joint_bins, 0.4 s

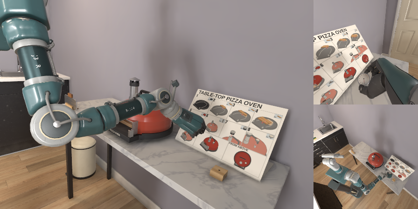R joints -10 24 32 97 -1 -52 89, 443 -577 1005, 67 -4 -74, -6 -100 0, 21, tips 15 22 124, 15 72 125, 6 45 63, -10 43 56, -22 42 51. Torso joints 905. Base. Camera -251 -688 1284, 89 37 -26, 40 -91 9

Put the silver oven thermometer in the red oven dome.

149 106 102 160 88 88 141 18 127 126 128 127 130 129 128 128 128 128 128 128 128 128 128 128 128 128 128
